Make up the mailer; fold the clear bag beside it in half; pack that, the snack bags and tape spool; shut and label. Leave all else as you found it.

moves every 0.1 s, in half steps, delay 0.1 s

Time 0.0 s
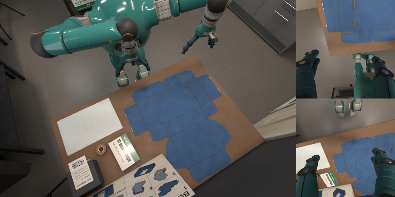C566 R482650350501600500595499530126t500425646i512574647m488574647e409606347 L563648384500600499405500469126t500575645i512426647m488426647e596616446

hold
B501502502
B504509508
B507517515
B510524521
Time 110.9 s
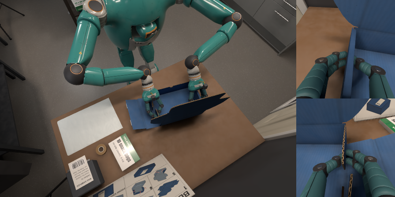C566 R511694310528563428407501464000t500491646i512507646m488505646e428632333 L574694327530567432409499458006t500519644i512497644m488495645e608637417

R505502504492490498500 L501496521493492494500
R505502505492484498500e489494501 L497496534493484496500m500504499e498504499
R503504503492482498500 L493498540494482498500i500502499
R503504503494484498500 L492500535497482497500
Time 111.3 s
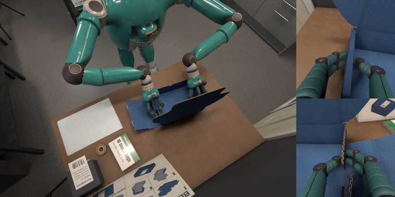C566 R513694311534562429410500457000t500491646i512507646m488505646e426631333 L574693332536565433412499452006t500519644i512496645m488495645e608638417

R500506500496490499500 L494502521499488498500i500503499
hold
Lm500505498
hold
R500500500500500500500 Lt500494498
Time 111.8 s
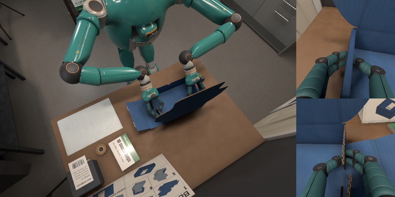C566 R513694311538561431413500451000t500491646i512507646m488505646e424630334 L573693336541565435416499446006t500519644i512497645m488495645e608639417

hold
hold
hold
hold
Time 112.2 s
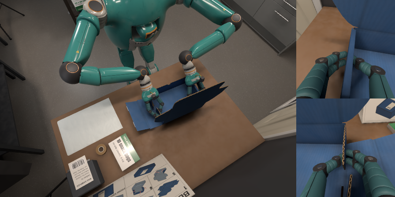C566 R513693311538562431413500452000t500491646i512507646m488505646e424629334 L573693336541565435416499446006t500519644i512497645m488495645e608639417

R501504498499500498500t500510496i500495498m500492497 L501496502t500496499i500502499m500503499
R501508498t500502499i500499499m500498499 L503490505t500499500i500501500m500501500
Rt500499500i500501500m500501500 L503490503t500501500i500499500m500499500
R500506500498500499500t500498500i500503500m500502500 Lt500502500i500497500m500498500
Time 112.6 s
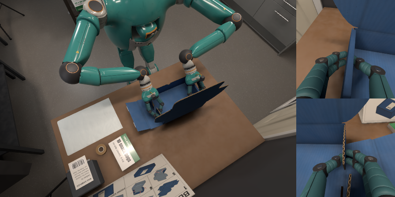C566 R513694311539561431413500451000t500490646i512507646m488506646e424630334 L573691337541564435416499446007t500520645i512496645m488495646e608638417

Rt500497500i500504500m500504500 L502498499t500503500i500496500m500496500
R500504500t500495499i500506500m500506500 Lt500505500i500492500m500492500
Rt500488499i500512500m500514500 L500498500t500515501i500478502m500479501
R500502500t500490499 L499492502t500522501i500471502m500472501
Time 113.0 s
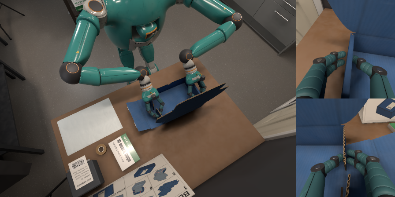C566 R513694311538561431413500451009t500486646i512512646m488511646e424630334 L573691337541564435416499446017t500524645i512491645m488489646e608638417

L498454506t500516500i500475501
Rt500498500m500507501 L495418511502500501500t500507500m500486500
Rm500506501 L483414510509502505500t500499500
L474436505518506509500t500497500
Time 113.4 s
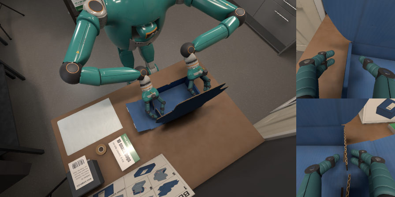C566 R513694311539561431413500451026t500477645i512521646m488520646e424630334 L572679339541565436416499446061t500542645i512464646m488464647e609632418

R500504500m500504501 L467466499525508513500i500499500
L462488494531508517500
R500502500 L461498491533510517500
Rm500503501 L461500491533510517500
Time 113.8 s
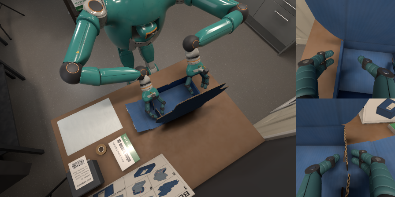C566 R514694311539561431413500451027t500477645i512521646m488522646e424630334 L565672339529580448413500451060t500539645i512462646m488463647e607625414

Rm500503501 L460502493533508517500
Rm500503501 L461504491533508517500
R499502502m500503501 L464516488533508517500
Rm500503501 L469532485533508517500
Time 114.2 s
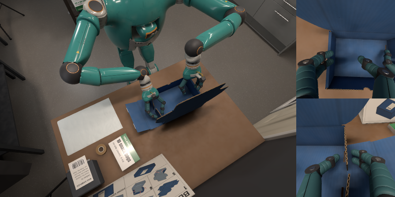C566 R514693311539561431413500451028t500477645i512521646m488522646e424630334 L556674337515594469410500457060t500539645i512462646m488463647e601624408

R500502500m500502501 L476562481531506517500
R500500500 L483584477529502514500
Rm500501501 L491584481522500510500
R500494500500500500500 L495566488511500505500
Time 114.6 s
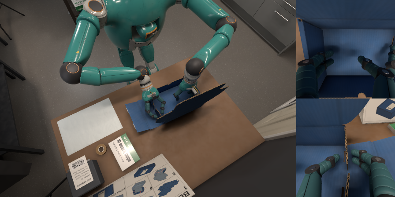C566 R514693311539561431413500451028t500477645i512521646m488523647e424630334 L550688334503600491408499460060t500539645i512462646m488463647e593630400

R495458505511506505500 L499552496
R487420509524512511500m500499500 L500540500500500500500
R477414508530510512500m500498499 L499522502
R468432502533504509500
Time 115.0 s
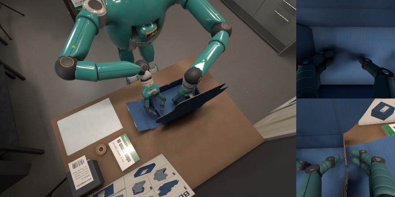C566 R511682313532570436410501456028t500477645i512521646m488524648e424623334 L550697333502600495408500460060t500539645i512462646m488463645e589636398

R461456491536498504500e441448519 L499518502m500499502
R455474484535494499500 Le505502504
R453482483535492495500
R451486481535492493500
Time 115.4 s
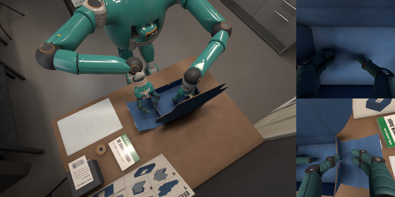C566 R502674312532585457411511456027t500477645i512521646m488522647e412611338 L550697333502600495408500461060t500539645i512462646m488462645e589636398

R449490480535490493500
R451490481535490493500 Lm500499502
R449492480535490493500 Lm500499503
R448496478533490492500
